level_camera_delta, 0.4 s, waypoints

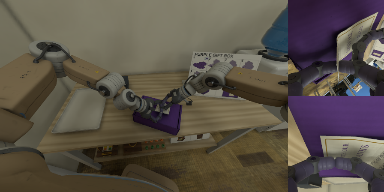R 106 435 360, -54 82 19, -33 0 -94, 0, tips 0 -9 129, 0 5 130. L 94 423 289, 70 68 21, 28 -53 80, 0, tips 0 10 130, 0 -2 130. Base. Head 19 45. Camera 516, 0 71 70, 100 0 0

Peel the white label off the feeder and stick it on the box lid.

R500516498500500500500t500504498i500493496 L500500499500500500501t500497498i500504498 B500500500 E499500
